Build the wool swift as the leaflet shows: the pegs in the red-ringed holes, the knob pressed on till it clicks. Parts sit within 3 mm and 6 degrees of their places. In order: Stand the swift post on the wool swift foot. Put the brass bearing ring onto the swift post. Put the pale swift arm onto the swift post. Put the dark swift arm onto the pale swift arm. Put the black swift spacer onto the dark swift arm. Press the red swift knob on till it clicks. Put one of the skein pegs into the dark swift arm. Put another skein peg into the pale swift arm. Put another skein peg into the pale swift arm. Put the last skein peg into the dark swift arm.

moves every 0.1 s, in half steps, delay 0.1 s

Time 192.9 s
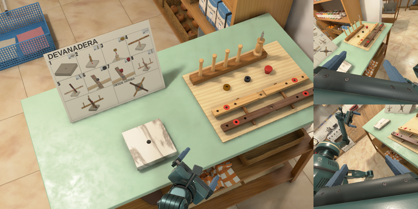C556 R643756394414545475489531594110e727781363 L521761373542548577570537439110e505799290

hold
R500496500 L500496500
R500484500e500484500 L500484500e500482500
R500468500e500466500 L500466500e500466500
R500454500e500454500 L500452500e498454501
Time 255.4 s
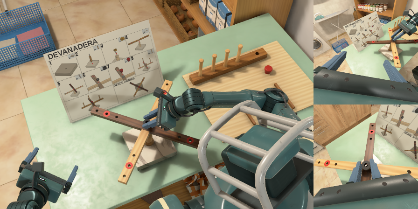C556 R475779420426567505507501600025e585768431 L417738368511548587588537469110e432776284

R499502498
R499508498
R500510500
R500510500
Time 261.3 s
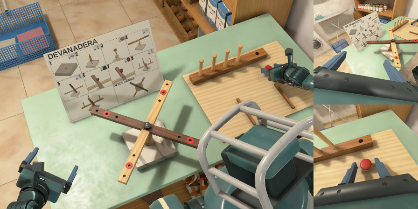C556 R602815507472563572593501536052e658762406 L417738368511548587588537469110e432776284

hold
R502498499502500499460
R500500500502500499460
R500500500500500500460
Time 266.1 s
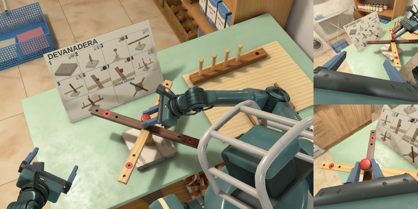C556 R474774419422562506507500600032e586767431 L417738368511548587588537469110e432776284

R502504499
R500508500
R500512500
R500510500
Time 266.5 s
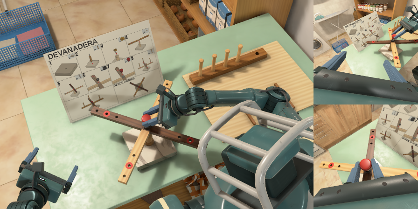C556 R475774419422563505507500600032e587767431 L416738368511548587588537469110e432776284

R500510500
R500510500
R502512499
R502516499
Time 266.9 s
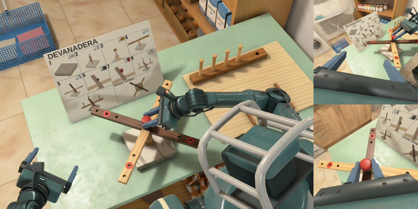C556 R475776419422562505507500600032e587768431 L417738367511548587588537469110e432776284

R500512500
R500510500
R500514500
R500518500
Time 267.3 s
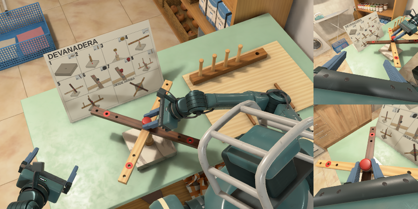C556 R475778419422562505507500600032e588769431 L417738367511548587588537469110e432776284

R500524500
R500528500
R501530502
R502534501
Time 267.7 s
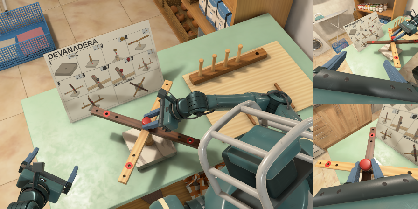C556 R475778419420560506507500600032e588770430 L417738367511548587588537469110e432776284

hold
hold
hold
R501518502
R502510501
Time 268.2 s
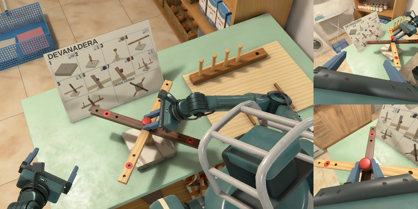C556 R475780419420560506507499600032e589771430 L417738367511548587588537469110e432776284

R501502502
R500496500
R500494500
hold
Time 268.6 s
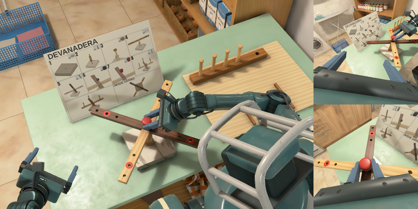C556 R475780420422563505507500600032e588770431 L416738368511548587588537469110e432776284

hold
hold
hold
R500500500
R500502500501500502515
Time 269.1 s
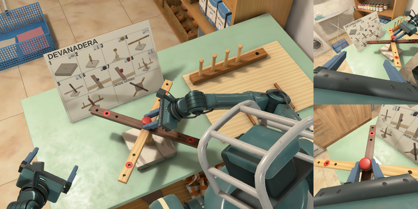C556 R475779420422563505507500600032e588769431 L416738368511548587588537469110e432776284

hold
R502502499
hold
hold
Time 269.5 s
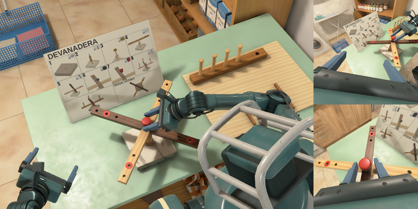C556 R475779420422562506507500600047e588770431 L417738368511548587588537469110e432776284

hold
R506484498
R515468500e509476510
R532456512500504500500
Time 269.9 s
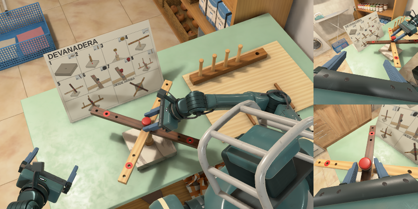C556 R475778419422562505507500600047e588769431 L416738368511548587588537469110e432776284

R549456526498508501497
R558482544498514501500
R565516560500518500500
R568532570500520500500
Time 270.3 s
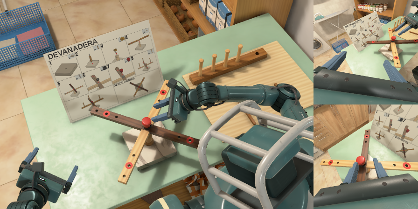C556 R485771425422562510513501599044e597765433 L417738368511548587588537469110e432776284

R570536569500520500500
R569536568500520500500
R570534569500522500497
R568534570500522500500
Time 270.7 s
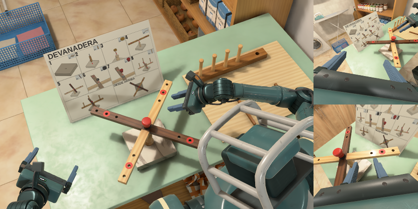C556 R500778440424562522528501596044e613769431 L416738368511548587588537469110e432776284

R568534572500522500496
R567534572500520500500
R565534575502520499500
R562532578502520499500
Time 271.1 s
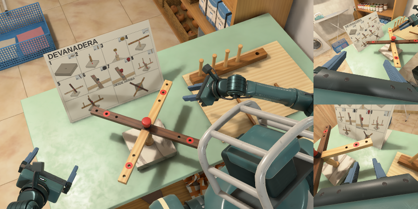C556 R514786456429562533543501590039e626770426 L417738368511548587588537469110e432776284

R559532581500520500500e532496487
R553532583500520500500e523496491
R550530586500520500500e513498494
R539526587500518500500
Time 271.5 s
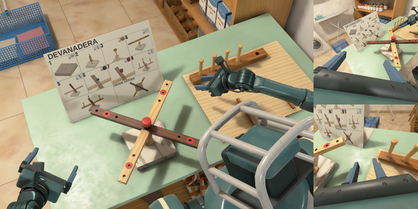C556 R527793474435562544556501583039e633770423 L417738368511548587588537469110e432776284

R530522583501514502500
R519518565501510502500
R511510545500508500500
R504502522
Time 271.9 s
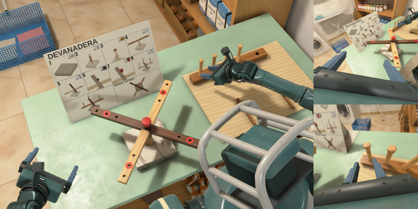C556 R533798491439561550564502577039e631770424 L417738368511548587588537469110e432776284

R500500506
hold
R500502500
R498502501502500499497
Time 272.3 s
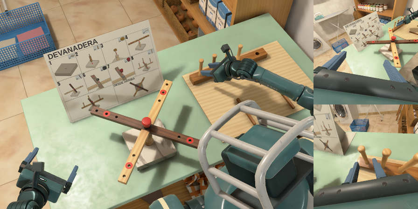C556 R534798494440562551566501575039e630770424 L417738368511548587588537469110e432776284

R493508506
R485516513500500500495
R478524519
R473526522
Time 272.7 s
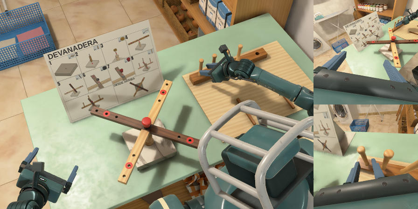C556 R532801496440561551566501575034e628771425 L417738368511548587588537469110e432776284

R475524522
R482518516
R492510509
R497502503500500500497
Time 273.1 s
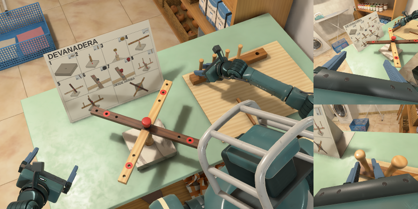C556 R527806499440562551566501575034e621773427 L416738368511548587588537469110e432776284

R500500500500500500497
R500500500
R500500500500500500469
hold
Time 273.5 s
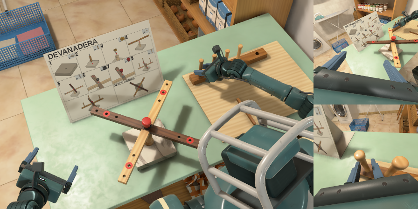C556 R527806500440562551566501575027e621773427 L417738368511548587588537469110e432776284

hold
hold
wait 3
R500492500
R500482500
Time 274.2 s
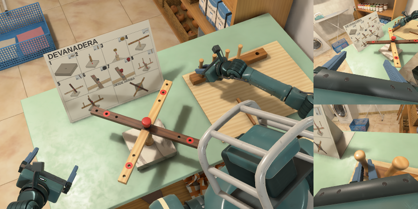C556 R527806499440562551566501575013e621773427 L417738368511548587588537469110e432776284

R500474500
R498466499
R488454495500498500500
R472446489500496500500
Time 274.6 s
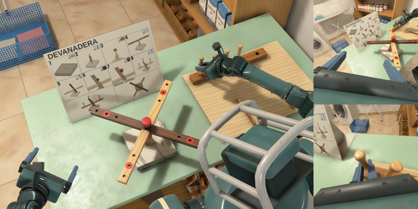C556 R526801499440562551566501575013e621772427 L417738368511548587588537469110e432776284

R440454478500490500500
R413468467500484500500
R400476462500484500500
R398478463501484502500
